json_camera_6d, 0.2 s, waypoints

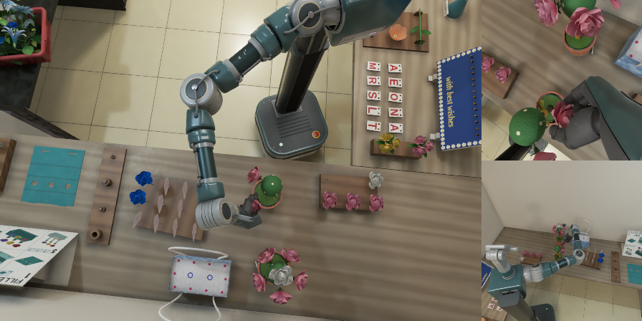R 47 127 969, 44 -50 75, 15 86 49, 10, tips 15 27 124, 16 62 125, 7 44 66, -10 41 60, -21 40 54. Base. Camera 1238, 0 -22 -97
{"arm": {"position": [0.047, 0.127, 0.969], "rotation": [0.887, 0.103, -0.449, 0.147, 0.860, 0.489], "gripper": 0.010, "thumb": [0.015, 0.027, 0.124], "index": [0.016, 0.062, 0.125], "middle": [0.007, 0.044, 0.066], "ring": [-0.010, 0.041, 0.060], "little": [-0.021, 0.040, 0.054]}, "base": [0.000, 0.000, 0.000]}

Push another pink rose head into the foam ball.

{"arm": {"position": [0.051, 0.124, 0.972], "rotation": [0.888, 0.103, -0.449, 0.147, 0.860, 0.489], "gripper": 0.001, "thumb": [0.015, 0.031, 0.123], "index": [0.015, 0.058, 0.125], "middle": [0.006, 0.044, 0.067], "ring": [-0.010, 0.042, 0.060], "little": [-0.021, 0.040, 0.053]}, "base": [0.000, 0.000, -0.001]}
